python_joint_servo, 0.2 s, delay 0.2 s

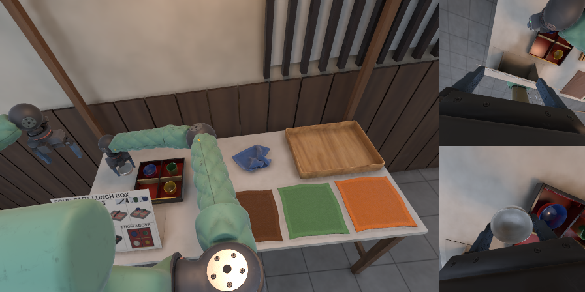R joints 79 2 -100 70 -98 76 -136, 816 226 904, 1 0 -100, 45 -89 0, 77. L joints 94 64 -83 120 96 -98 57, 655 321 1230, 0 0 -100, 0 -100 0, 110. Torso joints 797. Base. Camera -28 -251 1878, 67 -3 -74, -16 -98 -10
right.servo_j([1.382, 0.030, -1.743, 1.221, -1.710, 1.329, -2.380])
right.gripper.move(0.077)
left.servo_j([1.645, 1.110, -1.454, 2.098, 1.684, -1.710, 0.997])
left.gripper.move(0.110)
torso.move(0.797)
base.move(0.000, 0.000, 0.000)

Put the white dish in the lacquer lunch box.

right.servo_j([1.394, 0.167, -1.770, 1.480, -1.740, 1.323, -2.351])
right.gripper.move(0.073)
left.servo_j([1.644, 1.111, -1.454, 2.097, 1.684, -1.710, 0.996])
